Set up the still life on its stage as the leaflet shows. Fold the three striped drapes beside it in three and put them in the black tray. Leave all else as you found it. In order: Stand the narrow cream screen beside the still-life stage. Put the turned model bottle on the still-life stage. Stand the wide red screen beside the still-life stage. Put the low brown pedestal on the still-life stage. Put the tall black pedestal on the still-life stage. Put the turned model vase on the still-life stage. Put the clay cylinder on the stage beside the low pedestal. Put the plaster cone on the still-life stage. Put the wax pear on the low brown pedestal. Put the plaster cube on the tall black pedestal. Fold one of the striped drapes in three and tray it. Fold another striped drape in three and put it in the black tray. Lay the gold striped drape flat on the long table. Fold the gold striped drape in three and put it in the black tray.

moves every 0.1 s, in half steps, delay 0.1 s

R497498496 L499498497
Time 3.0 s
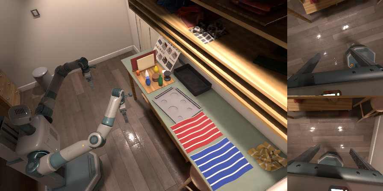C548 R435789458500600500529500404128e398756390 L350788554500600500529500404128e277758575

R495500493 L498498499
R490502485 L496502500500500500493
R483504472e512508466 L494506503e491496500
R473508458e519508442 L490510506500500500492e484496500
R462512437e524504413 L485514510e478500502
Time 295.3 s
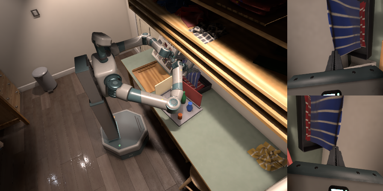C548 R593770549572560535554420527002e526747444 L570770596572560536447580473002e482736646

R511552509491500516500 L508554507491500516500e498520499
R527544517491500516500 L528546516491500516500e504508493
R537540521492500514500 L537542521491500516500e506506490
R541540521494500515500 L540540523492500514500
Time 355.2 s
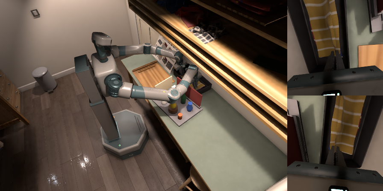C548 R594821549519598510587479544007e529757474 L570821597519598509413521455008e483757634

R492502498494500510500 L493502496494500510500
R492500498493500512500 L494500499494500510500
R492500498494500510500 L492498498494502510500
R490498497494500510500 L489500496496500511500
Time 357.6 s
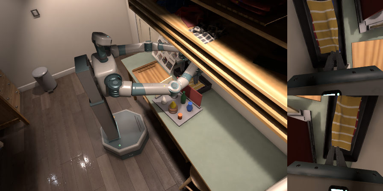C548 R593806548507600503589493545009e531747483 L569806596506600503411507455010e487747630

hold
hold
hold
hold
R497492501501500498505 L497492501502500497504
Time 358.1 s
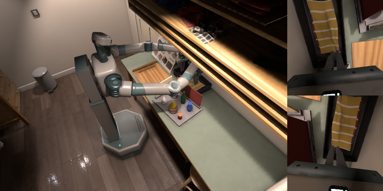C548 R593806548506600503589493545009e531747483 L569806596506600503411507455010e487747630

R497486501503500495507 L497486501503500495507
R499476502506500490500 L499476502504500489500
R499466502508500486509 L499466502506500485508
R499454502511500481500e503492454 L502454501510500478500e490484526
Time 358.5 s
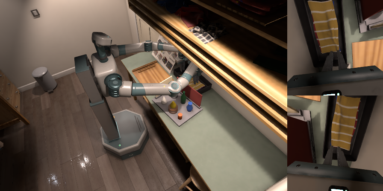C548 R593805548509600504589490545016e531747481 L569804596508600505411510455017e487747631

R499444502512500475509 L502444501512500475510e490478531
R500436500515500469500 L502436501514500471500
R500430500516500468509 L499432502515500469509
R499428502518500469500 L500428500516500468500
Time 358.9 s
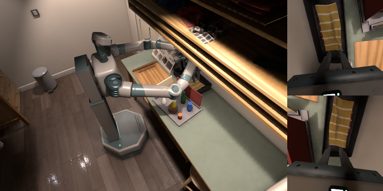C548 R593797549521597510587477544034e532745472 L569797596521597510413523456035e485744636

R497428501518500469509 L497428501519500467509
R496428500519500467500 L496428500519500467500
R494428499519500467508 L494430499519500467508
R490428497519500467500 L492428498516500468500
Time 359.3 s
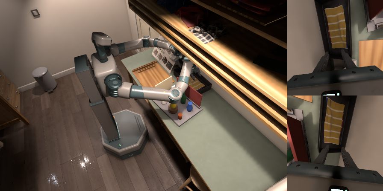C548 R594787549538591519581458541052e531745462 L569786596538591519419542459053e483741641

R488428498518500469508 L490430494516500468508
R487432495516500468500 L487432495516500468500
R484432496516500468508 L485434494517500466508
R482432495517498466500 L483432493517500466500
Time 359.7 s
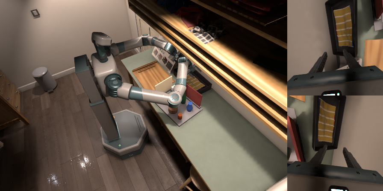C548 R592776548553580527572440536068e529745453 L568775596553580527428560464069e482737644

R482432492517498466507 L482432492517500466507
R482434492516498468500 L480434491518500469500e499474506
R482436492517500470505e488504461 L482438492517500470504
R483444493515500474500e488506468 L482444495515500474500
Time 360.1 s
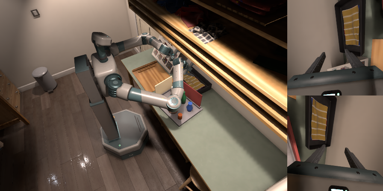C548 R590765547567567534559425530083e527746445 L566765595567566533441575470084e481734646

R484450496513500477500e490504474 L484452496511500476500
R486464497508500482500 L486464497508500482500
R490474497507500488500 L490474497507500488500
L494484499
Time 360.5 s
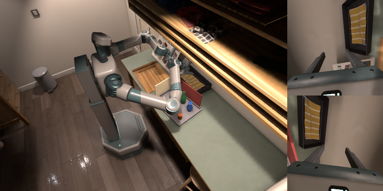C548 R588758546575555538549416525088e525747441 L564757594575554538452584475088e481731646

R497490501502500497500 L496490500502500497503
hold
hold
hold
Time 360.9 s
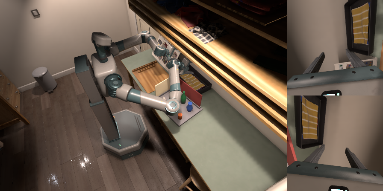C548 R588756545576552539546414523088e525747440 L563755593577551539454586477091e481730646

hold
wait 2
B498499500
B492497500
B483495500
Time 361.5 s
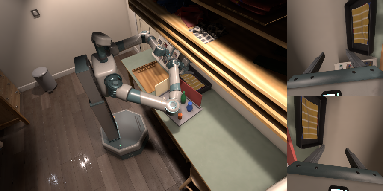C548 R587756545576552539546414523088e524747439 L563756593577551538454586477091e480730645

B474492500
B465489500
B457486500
R497498498 B450483500
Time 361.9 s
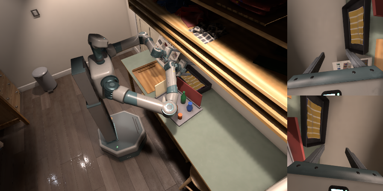C548 R579756540576552539546414524088e516747434 L555755588577551538454586477091e473730640

B444481500
B439480500
B434479500
B431477500
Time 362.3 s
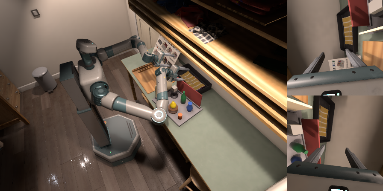C548 R560756526576552539546414523088e497747420 L536756574577551538454586477091e454730626

L497498501 B429477501
B429477500
B430477500
B433477500
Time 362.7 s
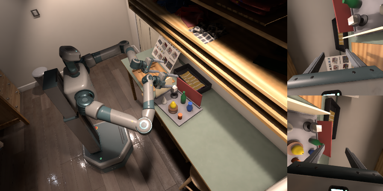C548 R536756508576552539546414523088e473747403 L511755556577551539454586477091e430730609

B436479500
B440481500
B445482500
B451484500
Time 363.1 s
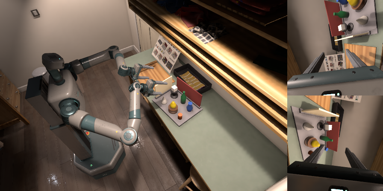C548 R513756492576552539546414523088e451747386 L489755539577551539454586477091e407730592

B459486500
B467489500
B476492500
B485496500
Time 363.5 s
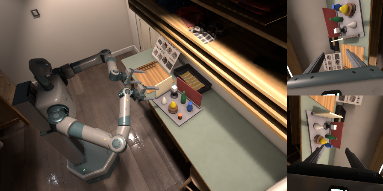C548 R498755481576552539546414523088e436747375 L474755528577551539455586477091e392730581

hold
hold
hold
hold
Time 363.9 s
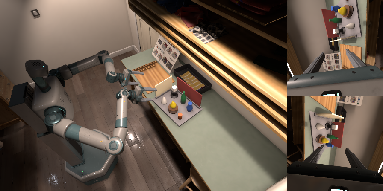C548 R495756479576552539546414523088e433747373 L471756527577551539454586477091e389730579

hold
hold
hold
hold
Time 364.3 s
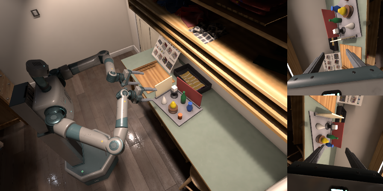C548 R495756479576552539546414523088e433747373 L471755526577551539454586477091e389730579

hold
hold
hold
hold
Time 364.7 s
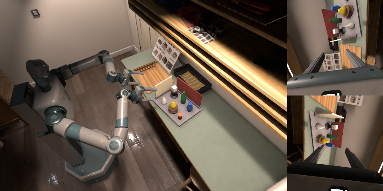C548 R495756479576552539546414523088e433747373 L471756527577551539454586477091e389730579

hold
hold
hold
hold
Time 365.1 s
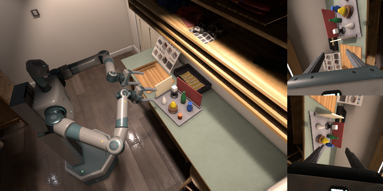C548 R495756479576552539546414523088e433747373 L471755527577551539454586477091e389730579

hold
hold
hold
hold
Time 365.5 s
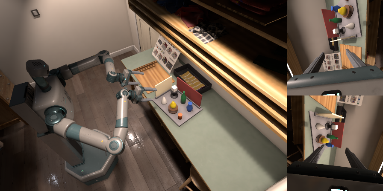C548 R495756479576552539546414523088e433747373 L471756527577551539454586477091e389730579

done
